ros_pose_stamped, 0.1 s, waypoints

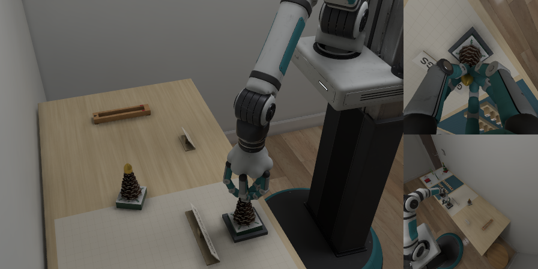R 479 385 120, 0 0 -100, 4 100 0, 11, tips 0 -15 146, 10 -4 144, 7 9 144, -2 14 144, -20 -9 148. Base. Camera 785 1111 891, -20 -77 -60, -97 25 0
pose: {position: {x: 0.4790, y: 0.3852, z: 0.1201}, orientation: {x: 0.018, y: 1.000, z: 0.001, w: 0.000}}
gripper: {position: 0.0109}
thumb: {thumb_x: 0.0000, thumb_y: -0.0152, thumb_z: 0.1455}
index: {index_x: 0.0100, index_y: -0.0037, index_z: 0.1435}
middle: {middle_x: 0.0070, middle_y: 0.0087, middle_z: 0.1440}
ring: {ring_x: -0.0020, ring_y: 0.0139, ring_z: 0.1443}
little: {little_x: -0.0196, little_y: -0.0086, little_z: 0.1478}
base: {forward: 0.0000, left: 0.0000, turn_left: 0.000}

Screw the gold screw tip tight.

pose: {position: {x: 0.4790, y: 0.3846, z: 0.1201}, orientation: {x: 0.021, y: 1.000, z: 0.000, w: -0.001}}
gripper: {position: 0.0000}
thumb: {thumb_x: 0.0010, thumb_y: -0.0005, thumb_z: 0.1368}
index: {index_x: 0.0002, index_y: 0.0007, index_z: 0.1375}
middle: {middle_x: -0.0012, middle_y: -0.0013, middle_z: 0.1359}
ring: {ring_x: -0.0098, ring_y: -0.0024, ring_z: 0.1391}
little: {little_x: 0.0053, little_y: -0.0065, little_z: 0.1338}
base: {forward: -0.0002, left: -0.0006, turn_left: 0.000}
